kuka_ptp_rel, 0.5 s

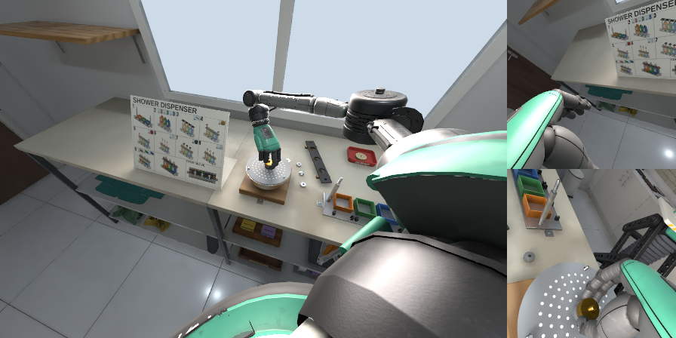R joints 80 50 -89 71 103 -112 -149, 431 -339 121, 0 -1 -100, -99 13 0, 22, tips 15 29 124, 24 63 125, 7 67 125, -10 40 63, -21 39 57. L joints 90 66 -53 132 79 -100 60, 381 196 391, 0 0 -100, -100 0 0, 96, tips 15 12 123, 21 -106 124, 4 -106 125, -13 -107 122, -28 -104 102. Torso joints 356. Base. Head -32 45. Camera 83 -43 554, 58 -37 -73, -53 -85 2

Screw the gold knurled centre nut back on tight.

R: PTP_REL {A1 -4.42, A2 10.14, A3 5.16, A4 3.09, A5 14.23, A6 17.06, A7 34.82}
R: GRIP(6.3)
R: SET_thumb({thumb_x 0.1, thumb_y 2.8, thumb_z -0.2})
R: SET_index({index_x 0.3, index_y -1.3, index_z -0.1})
R: SET_middle({middle_x -0.8, middle_y -2.0, middle_z -1.0})
R: SET_ring({ring_x 0.2, ring_y 0.9, ring_z -4.2})
R: SET_little({little_x -0.5, little_y -0.4, little_z -2.9})
L: PTP_REL {A1 -0.16, A2 0.07, A3 -0.11, A4 -0.02, A5 -0.14, A6 0.18, A7 -0.07}
SET_torso({t1 0.8})
